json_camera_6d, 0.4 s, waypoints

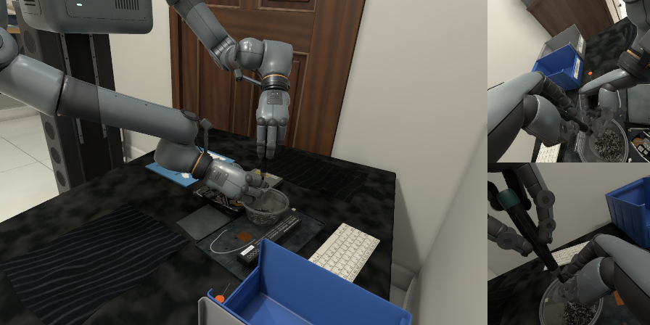R 41 57 708, 69 28 67, 55 39 -73, 0, tips 17 35 124, 24 53 126, 6 44 75, -13 40 67. L 48 -27 676, -3 91 41, 4 -41 91, 8, tips 16 -34 123, 25 -58 124, 6 -59 124, -14 -43 56. Base. Camera 960, 7 -90 -44
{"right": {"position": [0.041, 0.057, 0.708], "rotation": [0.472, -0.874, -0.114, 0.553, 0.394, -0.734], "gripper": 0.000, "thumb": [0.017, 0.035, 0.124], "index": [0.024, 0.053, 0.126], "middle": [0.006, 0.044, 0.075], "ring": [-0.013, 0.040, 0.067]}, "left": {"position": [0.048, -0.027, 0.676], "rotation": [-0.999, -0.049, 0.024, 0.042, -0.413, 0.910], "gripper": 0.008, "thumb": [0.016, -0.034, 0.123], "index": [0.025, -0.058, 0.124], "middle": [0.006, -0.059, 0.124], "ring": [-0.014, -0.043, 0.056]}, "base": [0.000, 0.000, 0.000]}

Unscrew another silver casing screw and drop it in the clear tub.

{"right": {"position": [0.041, 0.057, 0.708], "rotation": [0.472, -0.874, -0.114, 0.553, 0.394, -0.735], "gripper": 0.000, "thumb": [0.018, 0.037, 0.123], "index": [0.024, 0.049, 0.124], "middle": [0.006, 0.044, 0.071], "ring": [-0.013, 0.040, 0.065]}, "left": {"position": [0.048, -0.028, 0.675], "rotation": [-0.999, -0.049, 0.024, 0.042, -0.413, 0.910], "gripper": 0.000, "thumb": [0.021, -0.069, 0.106], "index": [0.023, -0.039, 0.115], "middle": [0.006, -0.040, 0.113], "ring": [-0.013, -0.042, 0.057]}, "base": [0.000, 0.000, 0.000]}
